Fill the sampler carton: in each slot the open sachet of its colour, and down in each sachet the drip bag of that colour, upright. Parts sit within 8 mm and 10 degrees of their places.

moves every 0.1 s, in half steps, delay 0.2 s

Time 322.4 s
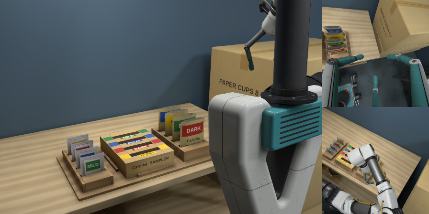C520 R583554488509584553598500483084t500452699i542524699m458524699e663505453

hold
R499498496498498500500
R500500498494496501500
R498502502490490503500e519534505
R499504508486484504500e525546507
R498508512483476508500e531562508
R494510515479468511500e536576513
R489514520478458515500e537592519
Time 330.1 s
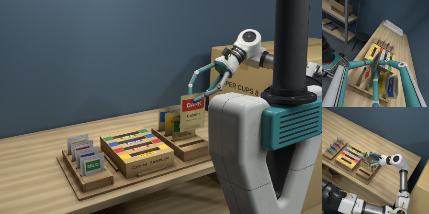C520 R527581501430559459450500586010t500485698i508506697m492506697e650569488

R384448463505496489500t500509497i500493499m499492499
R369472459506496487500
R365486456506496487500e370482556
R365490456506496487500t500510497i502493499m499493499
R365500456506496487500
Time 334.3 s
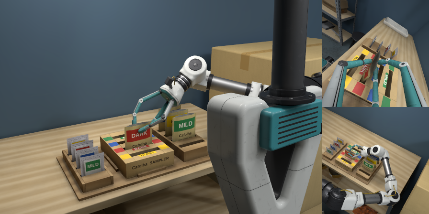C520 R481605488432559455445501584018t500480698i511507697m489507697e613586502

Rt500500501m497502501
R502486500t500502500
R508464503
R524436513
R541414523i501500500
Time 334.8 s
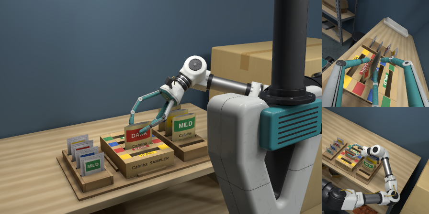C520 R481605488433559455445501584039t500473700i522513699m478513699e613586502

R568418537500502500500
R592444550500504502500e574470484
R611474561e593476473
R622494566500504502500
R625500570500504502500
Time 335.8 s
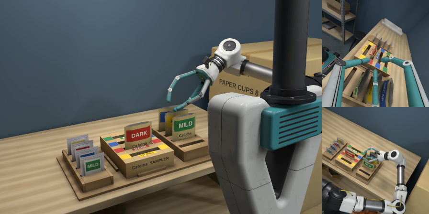C520 R514591508430557458448500586039t500474699i523513699m477513699e638577495

hold
hold
hold
hold
R500512498
R500530498
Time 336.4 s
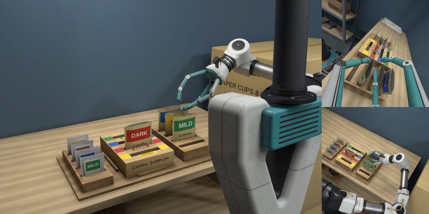C520 R521592512429557458449500586039t500474699i523513699m477513699e642576492

R499552496
R499564496
R499562496
R499552496e509512491
R500534498e505504495
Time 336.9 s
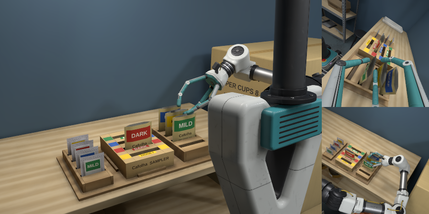C520 R521598512429557458449500586039t500474699i523513699m477513699e643578491

hold
hold
hold
hold
R499498496t500502500i498499500m502499500
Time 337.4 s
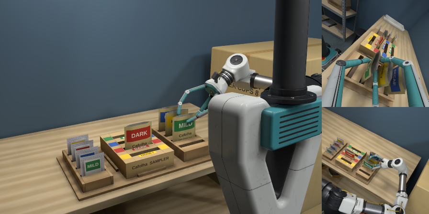C520 R521606512429557458449500586039t500474699i523513699m477513699e644579490

Rt500508500i493496500m507496500
Rt500512500i490495500m510494500
Rt500501500i499500500m501499500
Rt500504498i495497498m506497498
Rt500509497i490493496m510494496
R497494496t500512497i486491496m514492496
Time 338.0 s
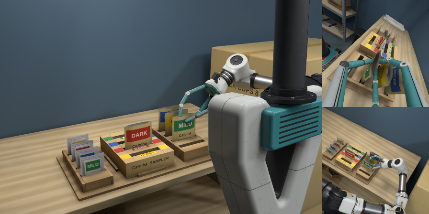C520 R521606512429557458449500586025t500481699i516510699m484510699e644579490

R497476496t500511497i491493497m509492497
R497452496t500512496i496493498m504492498
R500418498i500493499m500493499
R500390498m500493499
R498368498
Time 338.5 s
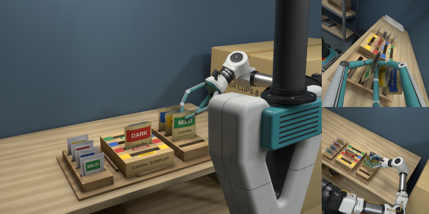C520 R521602512429557458449500586010t500484698i506507697m494507697e643579491

R494358497t500510497i500493499m500492499
R473362494500500498500e452462535
R447374493e431462544
R410408490503498494500
R381440488505496489500i501493499m499492499
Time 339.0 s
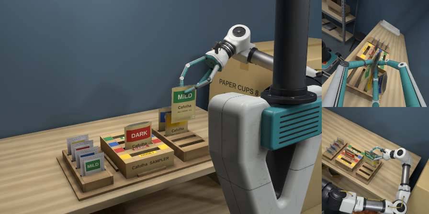C520 R519577512430558459449500586009t500485698i507506697m493505697e639573495

R363470487506496487500
R355484486506496487500
R352492484506498487500
R352496484504498487500i502493499m498493499
R353504486506496487500
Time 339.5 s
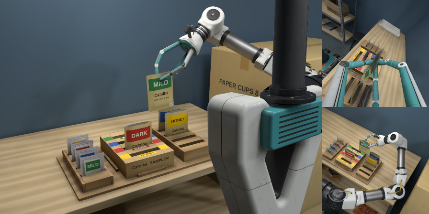C520 R496568510435564458447502585009t500484698i507505697m493505697e615566506

R359516485506496487500
R383550488
R414580490e439520496
R453594494
R479586495502502500500
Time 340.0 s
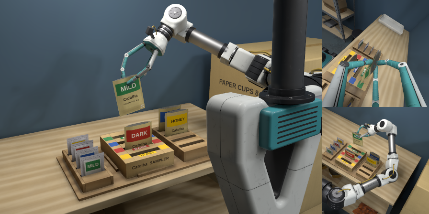C520 R469572508442570458445504583009t500484698i507505696m493505697e586561509

R495558497
R499530496
hold
hold
hold
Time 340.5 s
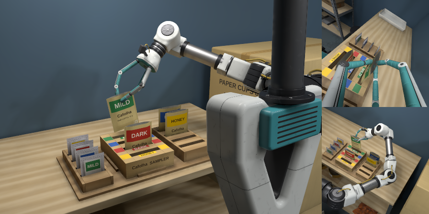C520 R465586508442571459445504584009t500484698i507505696m493505697e585567508

R497514496
R497530494502500502500
R495536493
R493532493
R493526493
R497526496500500502500
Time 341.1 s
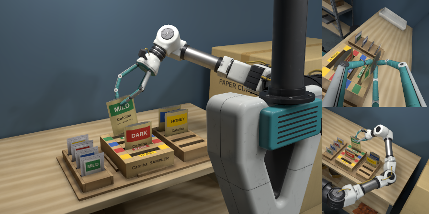C520 R464589508442571460446503584009t500484698i507505696m493505697e585569508

R508534501497500508500
R517542508492500515500
R524548511489500520500
R524552513487500520500
R519548507490500517500
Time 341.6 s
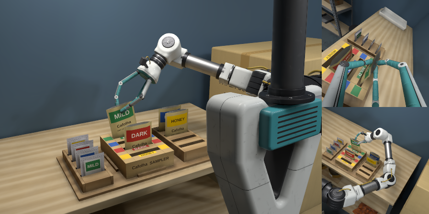C520 R464596508439568459445502584009t500484698i507505696m493505697e588574507

R515542504492500513500
Rt500512496i502493500
R504512497
R500502498
hold
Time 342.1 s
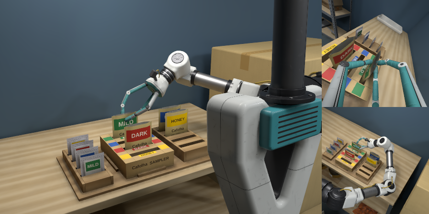C520 R468604510432558455445501584009t500484698i507505697m493505697e595585505

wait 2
Rt500506498i501497500m499497500
Rt500499500i499500500m501500500
Ri501500500m499500500
Rt500499500i502500500m498500500
Rt500499500i503501500m497501500
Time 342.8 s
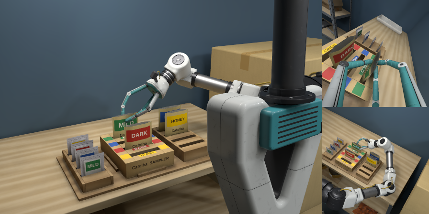C520 R468605510432557454445502584011t500483698i507506697m493506697e595586505

Rt500498500i503501500m497501500
Rt500492500i512506501m488506501
Rt500490501i512506502m488506502
Rt500494501
Rt500500501m496502501
R504486499t500502500
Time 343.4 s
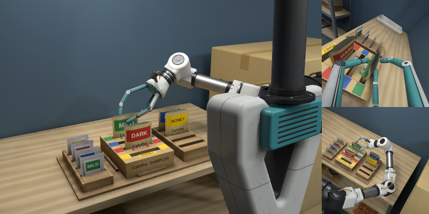C520 R468605510432557454445502584037t500472699i520512699m480512699e595586505

R510462503
R526434511i501500500
R549412518
R578418526500502500500m499500500
R609444529500504502500
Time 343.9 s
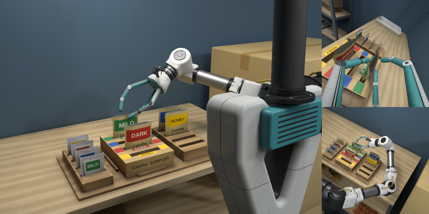C520 R470599511432557454445502584039t500473700i522513699m478513699e596584505

R631476530e611490485
R642494531500504502500
R644500531500504502500
R642502531500504502500
R625504525
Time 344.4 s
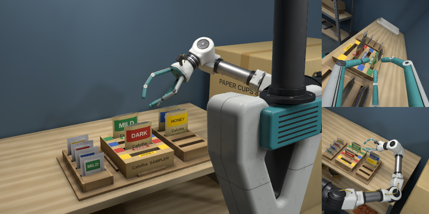C520 R493591518430557457448501585040t500473700i523513699m477513699e612579504

R597502519500502502500
R562500512
R533498506
hold
hold
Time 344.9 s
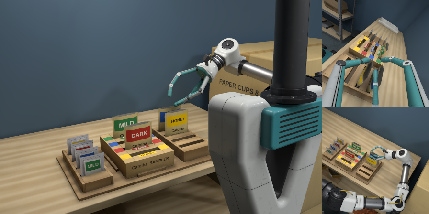C520 R514591523428556458449500586040t500473700i523513699m477513699e630579498

hold
hold
R499514496
R499532496
R499552496
R499562496
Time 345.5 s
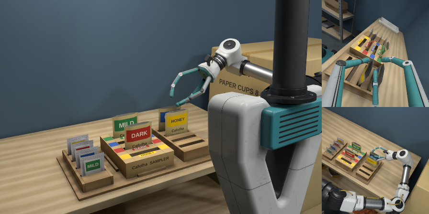C520 R515593523428556458449500586040t500473700i523513699m477513699e631579498

R499562496
R499552496
R500534498
hold
hold
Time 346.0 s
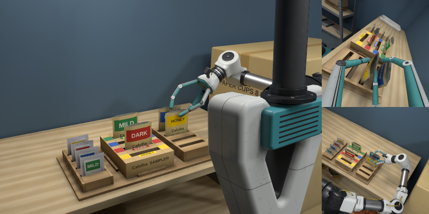C520 R515604523428556458449500586040t500473700i523513699m477513699e632583496

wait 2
Rt500503500i498499500m501499500
Rt500508500i493496500m506496500
Rt500512500i490494500m509494500
Rt500505500i492495500m509495500
Rm504498500
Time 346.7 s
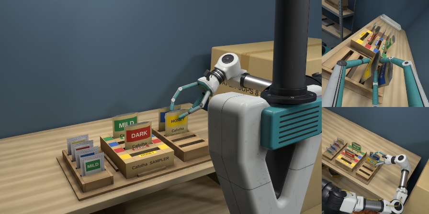C520 R515606523428556458449500586034t500477700i520512699m479512699e632584495

Rt500505498i498498499
Rt500511497i495496498m504496498
Rt500514496i490493496m509493496
R499494496i490491495m510491495
R499476496t500512496i492490496m508491496e501488504
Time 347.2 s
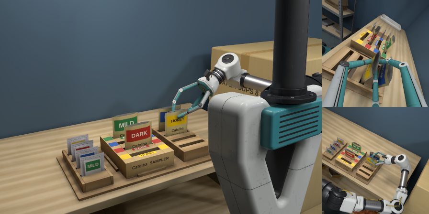C520 R515606523428556458449500586019t500483699i512509699m487509699e632584495

R499452496i496490498m504492498
R500416498i498491499m502493499
R497388496
R497364496i499491498m501492499
R495356493
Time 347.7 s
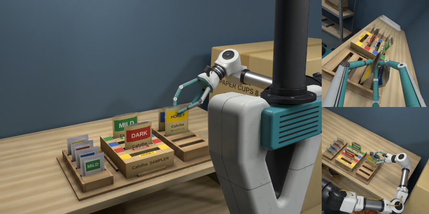C520 R515600523428556458449500586009t500485699i506506698m493506697e632581496

R485360476500500498500
R471372453501500496500e471450522
R451404422503498494500i500491498m500493498e468458520
R434436398505496489500
R423468381504496487500
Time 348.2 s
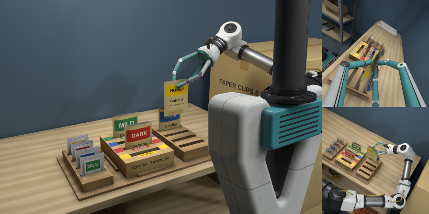C520 R513574521429556458449500586009t500485699i506506698m492505697e627572501

R418484376504496487500i501491498m499492499
R418492374504496487500
R418496372505496489500
R418506374504496487500e430482518
R421520380504496487500e429484516
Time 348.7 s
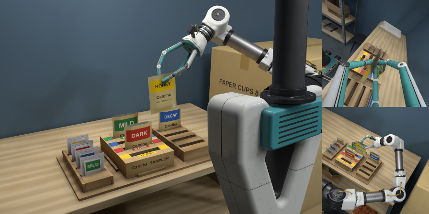C520 R499566499435563458448502585009t500485699i507505697m492505697e618567505

R436554402
R454586428
R476600459502498498500
R491590479
R499558490
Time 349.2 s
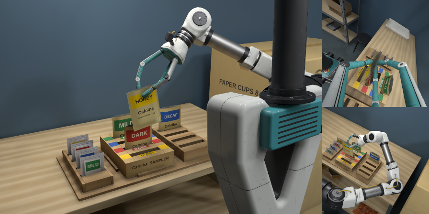C520 R485574478441569459446504584009t500485699i507505697m492505697e606566508

R499530494500500500500
hold
hold
hold
hold
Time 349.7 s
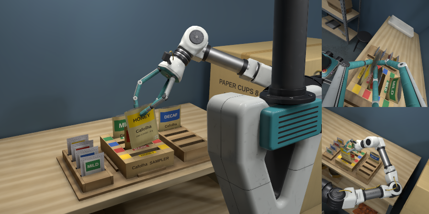C520 R484586476441569459445503584009t500485699i507505697m492505697e607572507

R497516496
R497532496502498500500
R495538495
R493532493t500513495i501492499m499493499
R493526493500500502500
R497528496498500502500
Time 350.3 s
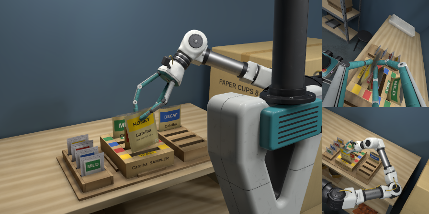C520 R484590476441570459445503583009t500485699i507505697m492505697e607574506

R508534503495500509500
R517540508492500513500
R522548511489500520500
R524552511489500520500e568552466
R519550509490500517500e558544470
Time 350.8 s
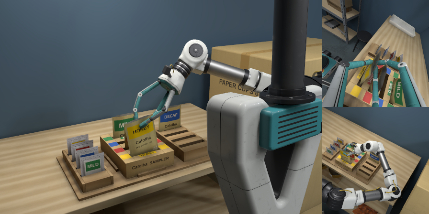C520 R484596476439567457445503583009t500485698i507505697m492505697e611579504

R513540506494500513500
R506526501495500509500
hold
R500504498
hold
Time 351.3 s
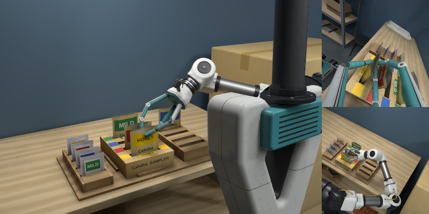C520 R487604478432557453444502583009t500485698i507505697m492505697e621587499

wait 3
Rt500510497i500494500m499495500
Rt500503499i500498500m500498500
Rt500499500i501500500m499500500
Rt500499500i501500500m499500500
Rt500499500i502501500m498501500
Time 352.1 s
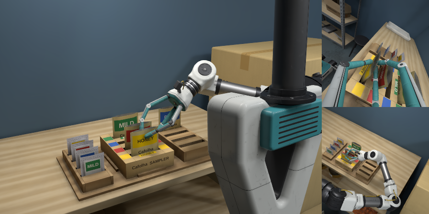C520 R487605478432556453444502583010t500484699i507506698m492505697e621588499

R499498496t500499500i503501500m497501500
Rt500495500i508503500m492503500
Rt500490500i514506501m487506501
Ri510505502m490505502
Rt500498500i506503501
R500494498m498501501
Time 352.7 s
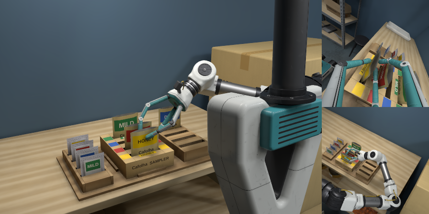C520 R487605478432556453444502583029t500476699i517510698m483510698e621588499

R506472501
R515446508
R528420528
R537410551500502500500
R542428585
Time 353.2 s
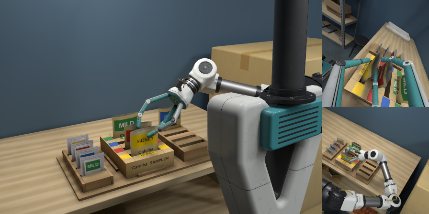C520 R488602478432556453444502583039t500474699i523513699m478513699e622587499

R546460613500504502500
R546486631
R547498639502504502500e510490499
R546500641502504502500e499488504
R546502641502506502500e493486507
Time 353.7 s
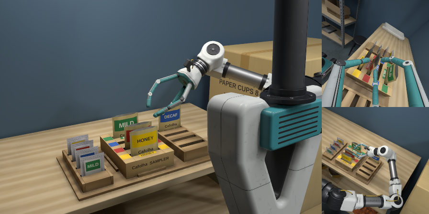C520 R496591495431555454446502584039t500474699i523513699m478513699e625582500

R545502637
R542502629500506502500
R534500602
R524500573
R513498539502502500500
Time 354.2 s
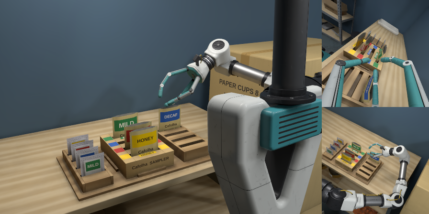C520 R505591524429554456448501585039t500474699i523513699m478513699e623579501

hold
hold
R500498498
R500498498
hold
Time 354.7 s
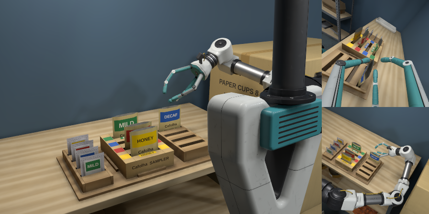C520 R508592534428554457449500586039t500474699i523513699m478513699e620578502

R500506498
R500522498
R499540496
R499558496
R499562496
R499558496
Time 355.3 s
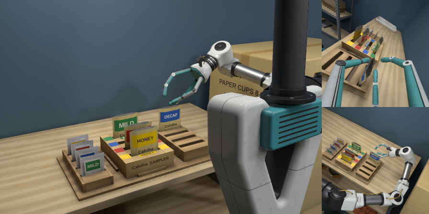C520 R508596534428554457449500586039t500474699i523513699m478513699e620579502

R499544496
hold
hold
hold
hold
